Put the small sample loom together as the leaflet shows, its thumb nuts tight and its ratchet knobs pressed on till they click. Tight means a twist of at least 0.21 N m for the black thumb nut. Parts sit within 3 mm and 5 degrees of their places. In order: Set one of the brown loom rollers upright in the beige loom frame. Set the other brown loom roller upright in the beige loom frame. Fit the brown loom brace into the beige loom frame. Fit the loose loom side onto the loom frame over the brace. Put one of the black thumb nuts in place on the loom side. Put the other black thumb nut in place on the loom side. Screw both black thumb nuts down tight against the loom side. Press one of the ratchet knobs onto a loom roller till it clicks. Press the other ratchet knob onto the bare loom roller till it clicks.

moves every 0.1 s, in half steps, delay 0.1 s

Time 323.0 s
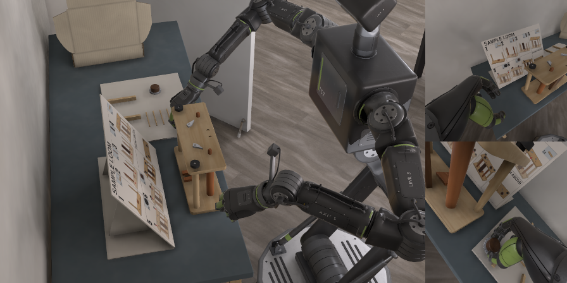C542 R470842645500600500416500446027t515525624i524568625m506567625r490540563l479540557e539765709 L512793509501589545600497505036t515479624i524427626m506428625r490460566l479461559e606757458

Rt501512497i499493498m500493498l501501498
Rr500500497l501501498
Rt500514497i499493499m500493498r500501497l500500498
R502492499t500515497m500493498l500500498
R502484499r500501497l500500498
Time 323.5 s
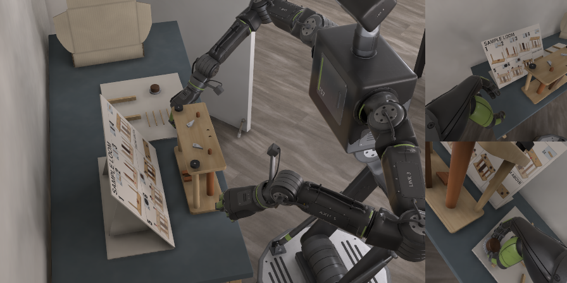C542 R470842645500600500416500446027t515525624i523567625m506567625r490541559l479541554e539765709 L512793509501589545600497505036t515479624i524427626m506428625r490460566l479461559e606757458

R500468500t501516496m500492498l500501498
R499452498500498500500i499492498r500501498
R495432494500492500500m500492497l500501499
R492416489500488500500t501517496r500501499
R489404486500486500500m500491497r500501499
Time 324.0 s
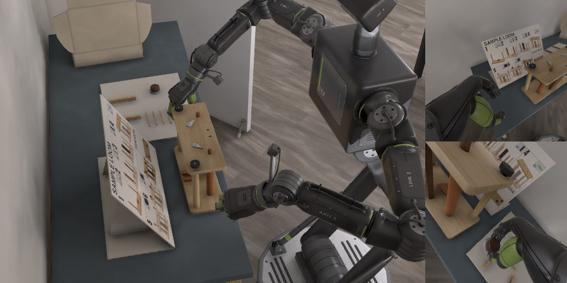C542 R469829644500600500418500443027t515525624i523567625m506567625r490542557l478542551e540761711 L512793510501589545600497505036t515479624i524427626m506428625r490460566l479461559e606757458

R489398478500484500500t501517495
R491398472500482500500
R497400465500478500500t501518495i499492498
R502406456500474500500i499491498
R508416444500472500500t501519494m500490496e457498472
